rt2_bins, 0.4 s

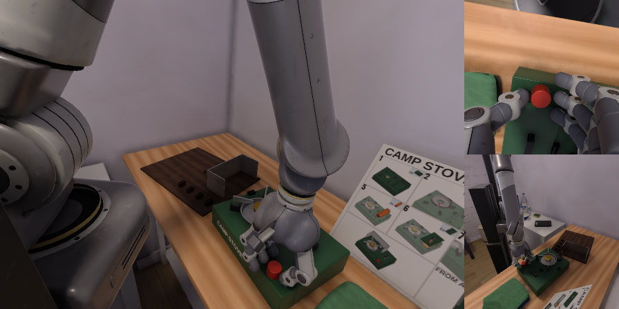R 157 -342 98, 4 4 -100, 71 70 5, 36, tips 0 -30 176, 30 26 177, 0 28 178, -30 26 177. Base. Camera -157 -255 508, 89 4 -46, 8 -100 5

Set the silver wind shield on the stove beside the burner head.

0 128 128 131 128 128 128 190 128 129 128 128 128 128 128 128 128 128 128 128 128 128 128
